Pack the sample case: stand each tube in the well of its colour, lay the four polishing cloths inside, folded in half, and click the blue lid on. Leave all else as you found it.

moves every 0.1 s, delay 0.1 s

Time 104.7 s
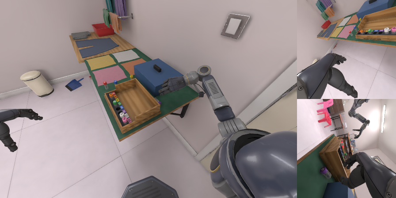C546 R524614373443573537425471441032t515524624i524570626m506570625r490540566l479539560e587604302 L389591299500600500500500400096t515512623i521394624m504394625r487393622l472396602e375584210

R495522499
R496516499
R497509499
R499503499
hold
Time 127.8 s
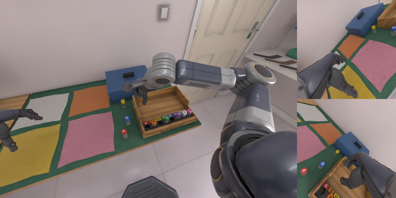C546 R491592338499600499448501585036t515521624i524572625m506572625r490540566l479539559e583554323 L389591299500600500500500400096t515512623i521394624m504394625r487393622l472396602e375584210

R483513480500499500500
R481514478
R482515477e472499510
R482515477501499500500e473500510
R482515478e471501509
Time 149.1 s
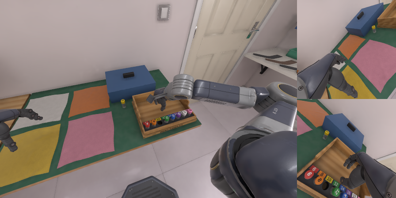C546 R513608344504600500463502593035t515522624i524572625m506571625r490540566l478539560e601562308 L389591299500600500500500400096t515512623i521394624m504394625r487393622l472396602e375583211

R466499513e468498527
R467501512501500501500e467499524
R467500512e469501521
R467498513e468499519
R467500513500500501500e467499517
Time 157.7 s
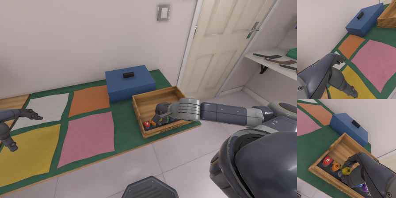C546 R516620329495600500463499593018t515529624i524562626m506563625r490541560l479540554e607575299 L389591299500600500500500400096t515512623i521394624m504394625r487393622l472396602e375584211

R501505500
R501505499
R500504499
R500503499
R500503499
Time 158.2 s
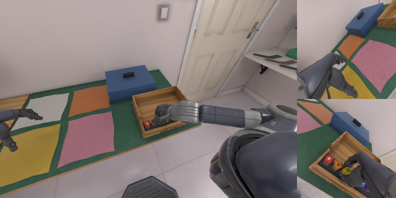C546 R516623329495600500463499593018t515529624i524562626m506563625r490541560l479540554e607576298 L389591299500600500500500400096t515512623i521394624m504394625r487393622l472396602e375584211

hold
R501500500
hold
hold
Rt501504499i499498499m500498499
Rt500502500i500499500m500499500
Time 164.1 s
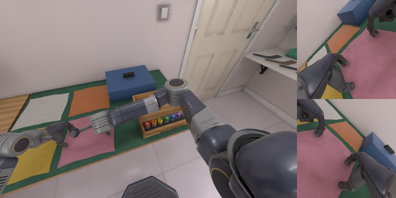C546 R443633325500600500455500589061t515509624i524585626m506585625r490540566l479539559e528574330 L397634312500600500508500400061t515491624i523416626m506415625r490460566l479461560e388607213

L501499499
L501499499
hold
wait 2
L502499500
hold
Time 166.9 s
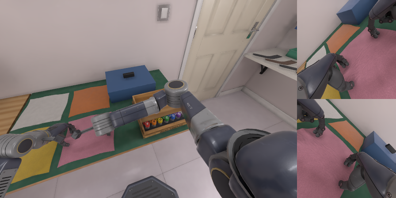C546 R443635326499600500455499589054t515511624i524578626m507580625r490540566l479539559e528575330 L397636313500600501508501400052t515488624i524420626m506421625r490460566l479461560e388608213

R502503498t500501500i500493499m500495500 Lm500505500
Rm500495500 Lt500495500i500506500m500505500
Ri500494500m500498500 L501502498t500495500i500507500m500506500
Ri500496500m500499500 Lt500495500i500507500
Ri500496500 Lt500495499i499508499m500506499
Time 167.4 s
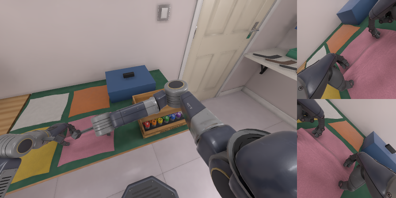C546 R443635326499600501455499589050t515510624i524571625m507578626r490540566l479539559e528575330 L397635313500600501508501400044t515484625i524424626m507425626r490460566l479461560e388608213

R502504498i500494500 Lt500495500i499504499m500506500
Lt500495500m500505500
R502503498i500494500m499499500 L501501498t500496500m500505500
Rt500505500i499497499m499498499 L501502499t500495500i500502500m500506500
Rt500510499i499494498m500496499r500500498l500500499 Lt500495500
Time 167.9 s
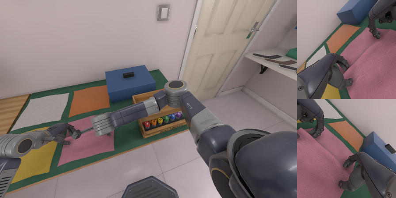C546 R443635326499600501455499589048t515510624i524568626m507578626r490540566l479539559e528575330 L397635313500600500508500400033t515478625i524427626m507432626r490460566l479461560e388608213

Rt500514499i499492498m500494499r500500497l500500497 Lt500494500m500501500
L501502498t500494499
Rt501511499i499493498m500496499r500500497l501500497 Lt500495500
R501502501t501511499i499495499m500496500r500500497 Lt500495500
Rl500501498
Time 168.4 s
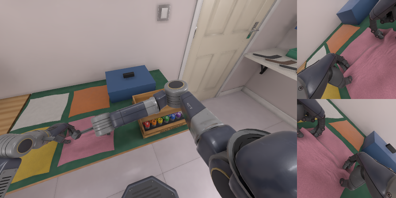C546 R443636325500600500455500589033t515518624i523560624m506571624r491540563l479539556e528575330 L397635313500600501508501400026t515471624i524427626m507433626r490460566l479461560e388608213

R501502501501500500500t501510499i500497500m500497500r499500497l500500498 Lt500495500
R501502501t501511499i500496500m500497500l500500498 L501502499
Ri500496500m500497500r500501497l500501498 Lt500494500
Rt501510498i500496499m500497499l500501498 Lt500493499
Rt501511498i500496499m500496499r500501498 Lt500497499i500502499
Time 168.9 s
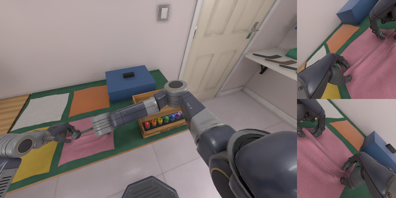C546 R443636325500600500455500589023t515523624i523555624m506566624r490540559l479540553e528575331 L397635313500600500508500400022t515468625i524427626m507433626r490460566l479461560e388608213

Rr500501499l500501499 Lt500493498i500505499m500504499l500500499
Rr499501499 Lt501489496i499507499m500506498r500500497l500500497
Rt501509498i499498500m500498500 L500501500t501487496i499506499m499506498
Ri499498500r500501499 Lr500500497l501500497
R501502501i500497500 L501501499r500500497l501499498
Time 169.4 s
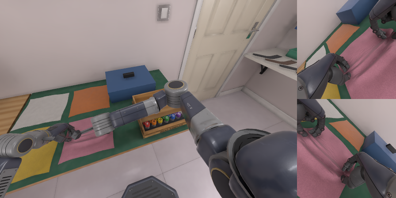C546 R443636325500600500455500589014t515528623i523552623m506562623r490542557l478542551e528575330 L398636313500600500507500400007t516458622i523433625m506439624r490460564l479461557e388608213

Rt500504500m500498500r500501499 L501501499l501499498
Rt500503500i500498500 Lm500501500r500500497l500500498
R502502499t500503500i499498500m500498500 Ll500500498
R501503499t500504499i499497500m500498500 L501502499i500502500r500499497l500500498
Rm500497500 Lr500499497l500499498
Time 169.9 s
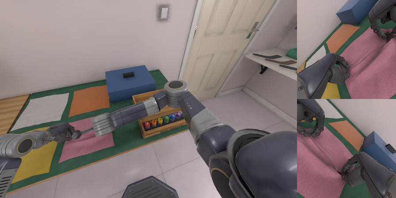C546 R443636325499600500455499589004t516535622i523549624m506559623r490543556l478542551e528575330 L398636313500600500508500400003t516455621i523434624m506440624r490460560l479460554e389608213

R502503499t500504499i500497499 Lm500502500l500499498
Rt500504499i500497499m500498500 Lt500498500r500499498
Ri500497499 Lm500502499l500499499
Rt500504499m500498499 Lt500497499r500499499
Rt500504499i499497499 Li500503500m500502499r500498499
Rm500498500 L501501499
hold
Ri499496499 L501502499
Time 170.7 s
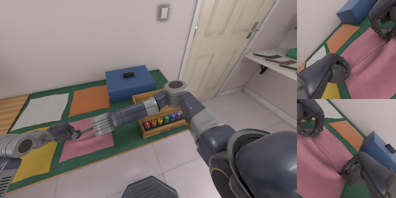C546 R443636326499600501455499589000t516538622i523547624m506555623r490543556l478542551e528575330 L398636313500600500508500400001t516454622i523435625m506441624r490457556l478458551e389608213

R502502498t500504500m500499500 Lt500497499
hold
R501503498t501504499i499496498m500498499
Rt501505499i499495498m500497500
hold
hold
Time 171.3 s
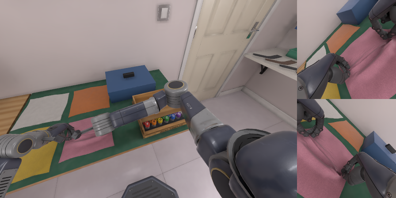C546 R443636326499600501455499589000t515539623i524546624m506553624r490543556l478542551e528575330 L397636313500600500508500400001t516454622i523435625m506441624r490457556l478458551e389608213

Rt501506498m500498499
hold
R502502499
hold
R501503499
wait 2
R502501499t501505499 L501500499
R502498499 L501498499
R501495499 L501494499
R501492499m499498500 L501491499m500503499
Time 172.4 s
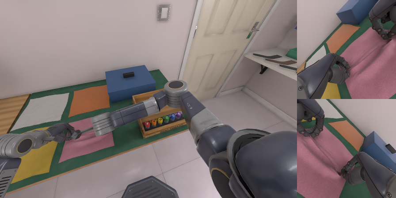C546 R443635325500600500455500589000t514540623i524546624m506553623r490543556l478542551e529575330 L398635312500600500508500400000t517454622i523436625m506441624r490457556l478458551e388608213

R501490499t502505499 L501490499
R502490499 L501490500
R501491499 L502490500i500502499
R501493500t502506498m500498499 L501492500
R501496500
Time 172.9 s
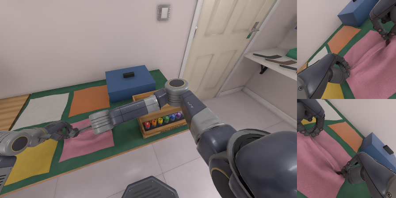C546 R443631325500600500455500589000t514540623i524545624m506551624r490543556l478542551e529574330 L398631312500600500508500400000t516453621i523437625m506442624r490457556l478458551e387606214

L501499499
R501499499i499500499
Rt502500500i499502500m500501501r500501499l500500499
Rt502498500i499502500r500500501l500500501
Rt502498501r500499503l501499502 L501499500
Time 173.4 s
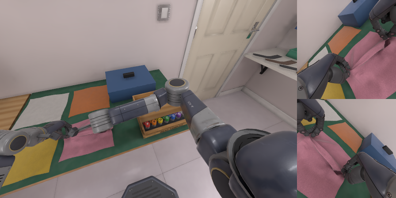C546 R443630325500600500455500589000t514541623i524548624m506551624r490543556l478542551e529573331 L398630312500600500508500400000t517453621i524438624m506442624r490457556l478458551e386606215

R501497500l501499503 L501497500
R501494500r500499503l501499502 L501493499
R501489500t501505498i500497499m500499499 L501488499
R501484499t501507498i499496499m500498499r500500499l500500499 L501484500
R501482499m500498499r500501498l500501498 L501482500
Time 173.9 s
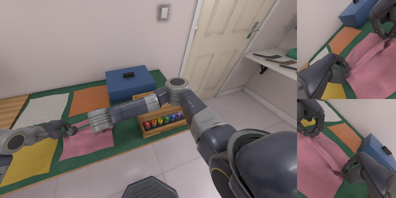C546 R443627325500600500455500589000t515540623i523549625m506552624r490541560l479541554e529572331 L398627312500600500508500400000t517453621i524438624m506442624r490457556l478458551e385604215

R501481499t501498501i500499500m500501501r500501498 L501481499
R502481499r499500500l501500500e499489501 L501481499
R501481499t501499500r500499501l500499502e499488501 L502481500
R501481500t501502499i499498499m500500499r500499502l500499502e500490501 L501481500
R501481500t501507497i499497498m500497498r500500501l500500501e501492501 L501481499
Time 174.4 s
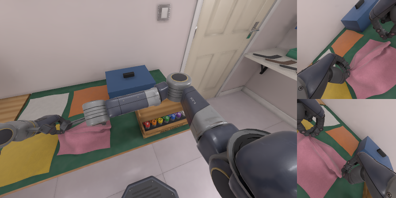C546 R443618325500600500455500589000t514539623i524549625m506552625r490542558l479541553e529567331 L398617312500600500508500400000t517453621i524438624m506442624r490457556l478458551e381599218

R501482500r500501499l500501499e498490500 L501482499
R501482499t501499501i499500500m500501501r500501498l500501498 L501481499
R501481499t501498501r500500499l501500499 L501481499
R501481499i500499500r500500501l501499501 L501481500e493484505
R501482499t501502499i500498499m501500500r500499502l501499502 L501483500e494486505
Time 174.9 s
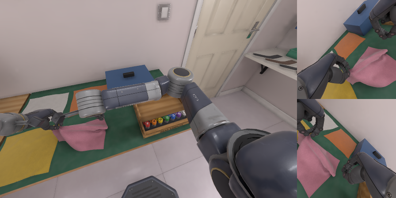C546 R443607325500600500455500589000t514540623i523549625m506552624r490542558l478541552e528562331 L398607312500600500508500400000t517453621i524438624m506442624r490457556l478458551e378593222

R501484499t502506498i499496499m500497499r500500501l500500501 L501484500
R501488500t502507498r500501498l500501499 L501488499
R501491500t501501500i499498499m500500499r500501497l500501498 L501491499
R501494500t501498500i500499499m500502500r500500499 L501494499
Rt501499500r500499501l500500501
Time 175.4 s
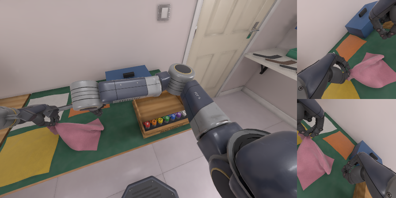C546 R443600325500600500455500589000t514541623i523548625m506551624r490542558l478541553e528558331 L398600312500600500508500400000t517453621i524438624m506442624r490457556l478458551e375588224

Rr500499502l500499502
R502500499
Rr500500501
Rr500500501l501500501
hold
hold
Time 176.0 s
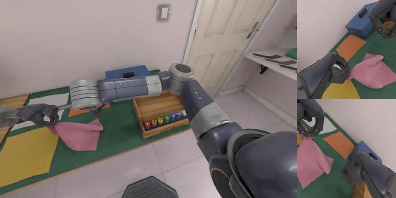C546 R443600325500600500455500589000t514538623i523546624m506553624r490541560l478540554e528558331 L398600312500600500508500400000t517453621i524438624m506442624r490457556l478458551e375588224

Ri501504502
R499502499t501499500i501504501m500503501r500500501
R497506498t501488501i503517502m501514502r500500502l500500502
R495510497500501500500t501477501i503528501m500520501r499501503
R494512497t500477500i501526500m500522500r499500503
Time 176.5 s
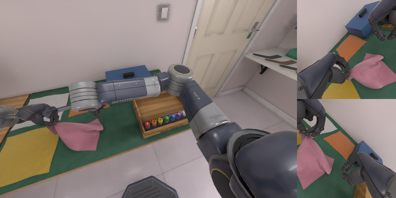C546 R442602325500600500455500589013t515531624i525557626m506561625r490541562l479540556e527559331 L398600312500600500508500400000t517453621i524438624m506442624r490457556l478458551e375588224

R494513497t500485500i499516499m500516500r500500502l500500502
R494514497500501500500i498508499r500500502
R494514497r500499501
R494514497r500499501l500499501e494504498
R494514497500501501500r500499501
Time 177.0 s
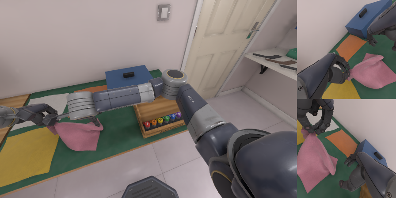C546 R438609323500600500456500590054t515512624i524581625m506581626r490541565l478540558e523563330 L398600312500600500508500400000t517453621i524438624m506442624r490457556l478458551e375588224

R494513497
R495514497l501500501
R495514497500500500500
R496515498
R496515498
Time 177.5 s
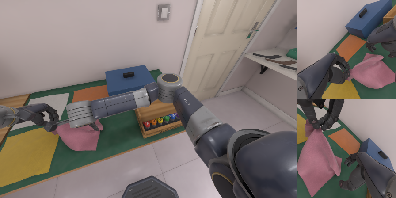C546 R434617322500600500457500590054t515512624i524581625m506581626r490540566l479539560e520566329 L398600312500600500508500400000t517453621i524438624m506442624r490457556l478458551e375588224

R497515498
R497515497e497506498
R498515498e497505498
R499515499e498507498
R500514499e498507498
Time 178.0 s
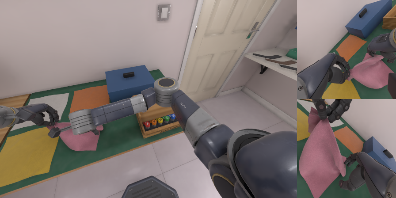C546 R432626322500600500457500590054t515512624i524581625m506581626r490540566l479539560e517570327 L398600312500600500508500400000t517453621i524438624m506442624r490457556l478458551e375588224

R500512499
R501509499
R501506499
hold
R501500500
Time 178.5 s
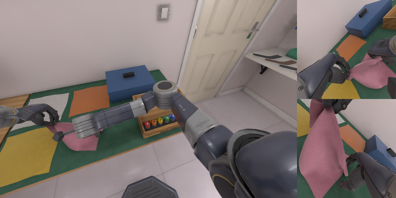C546 R432632321500600500457500590054t515512624i524581625m506581626r490540566l479539560e517574327 L398600312500600500508500400000t517453621i524438624m506442624r490457556l478458551e375588224

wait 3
Rt500505500i500495500m500495500
R499499500
R498500500t500505500i500495500m500495500
R498500500t500504500i500495500m500495500
R499499500t500504500i500495500m500495500
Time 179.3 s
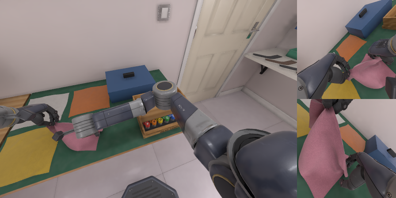C546 R431632322500600500457500590045t515516624i524576625m506576626r490540566l479539560e517574326 L398600312500600500508500400000t517453621i524438624m506442624r490457556l478458551e375588224

R499499500t500504500i500495500m500494500
Rt500504500i500495500m500495500
R500499499t500504500i500495500m500494500
Rt500504500i500495500m500494500
Rt500504500i500495500m500494500
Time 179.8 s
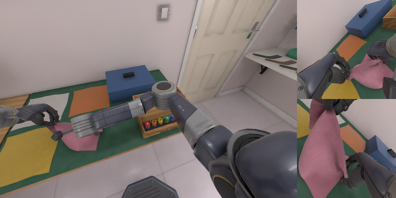C546 R430632322500600500457500590031t515522624i524568625m506568626r490540566l479539560e516574326 L398600312500600500508500400000t517453621i524438624m506442624r490457556l478458551e375588224

Rt500504500i500495500m500494500
Rt500505500i500495500m500494500
Rt500505500i500495500m500494500
Rt500505500i500495500m500494500
Rt500505500i500494500m500494500
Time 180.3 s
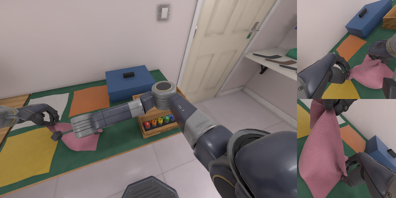C546 R430632322500600500457500590016t515529624i524560626m506558626r490540566l479539560e516574326 L398600312500600500508500400000t517453621i524438624m506442624r490457556l478458551e375588224

Rt499505500i500494500m500494500
Rt499505500i500494500m500494500
Rt500506499i500494499m500494499
Rt500506500i499493499
Rt500507500
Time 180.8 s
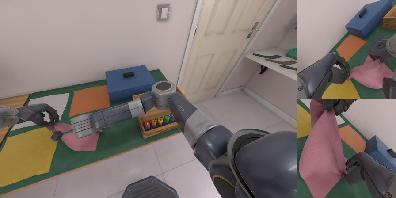C546 R430632322500600500457500590003t515534625i524552626m507550626r490540566l479539560e516574326 L398600312500600500508500400000t517453621i524438624m506442624r490457556l478458551e375588224

Rt501509497m499494497
Rt502522492i497491496m498489494r500500498l500500498
Rt503531486i495486494m498484491r500500497
Rt504533486i495486494m499484491l501500497
Rr500500497
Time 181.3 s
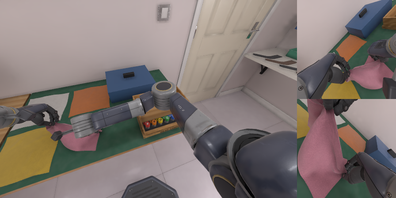C546 R430632322500600500457500590000t515535625i523549625m504549626r490540564l479539558e516574326 L398600312500600500508500400000t517453622i524438624m506442623r490457556l478458551e375588224

Rr500500497l501500498 Lm500501500
Ri494490495l500500498
Rr500500497l500500498
Rl500500498
Rr500501497l500501498
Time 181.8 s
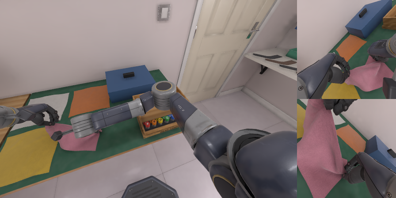C546 R430632322500600500457500590000t514535625i525545624m506548626r490540560l479540555e516574326 L398600312500600500508500400000t517453621i523439624m506442624r490457556l478458551e375588224

Rl500501498
Rr500501498l500501498
Rr500501498
Rl500501499
Rr500501499
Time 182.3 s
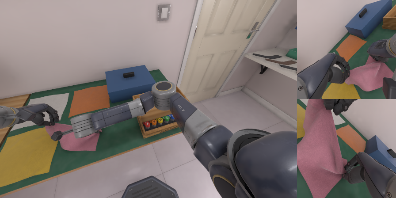C546 R430632322500600500457500590000t514535625i525545624m506548626r490541557l478541552e516574326 L398600312500600500508500400000t517452621i523439624m506442624r490457556l478458551e375588224

Rr499502499
hold
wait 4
R502497500 Lt500492497i499503499m500504498r499500501
R503493500 Lt501483492i499508498m500509496
R504489501 Lt501483492i499508498
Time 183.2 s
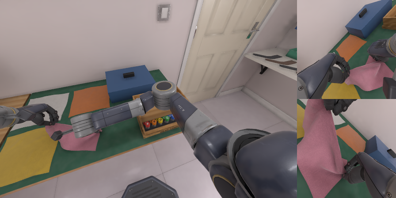C546 R431631322500600500457500590000t514535625i525545624m506548626r489543556l478542551e516574326 L398600312500600500508500400000t517451621i523440624m506442624r490457556l478458551e375588224

R505487501 Lt501485492m500509496
R506486501 Lt501486493i498509497r500500499
R506486501e504492503 Lt498510505i500500501m500498503r501503509l501503509
R504490500e502492502 Lt498509505i500501501m500500503
Lt498509504i501502501m500501502
